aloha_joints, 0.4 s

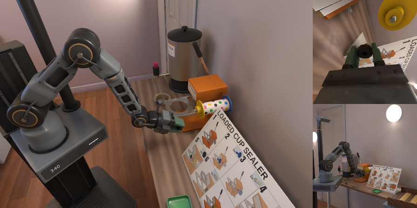R joints -50 44 118 -1 -44 -82, 406 421 946, 55 68 -48, 40 29 87, 35. Torso joints 584. Base. Camera 783 -74 1585, -55 54 -63, 73 68 -6
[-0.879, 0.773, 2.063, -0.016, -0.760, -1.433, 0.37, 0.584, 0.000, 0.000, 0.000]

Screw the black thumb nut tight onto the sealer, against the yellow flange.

[-0.902, 0.862, 2.023, -0.030, -1.100, -1.410, 0.31, 0.584, 0.000, 0.000, 0.000]
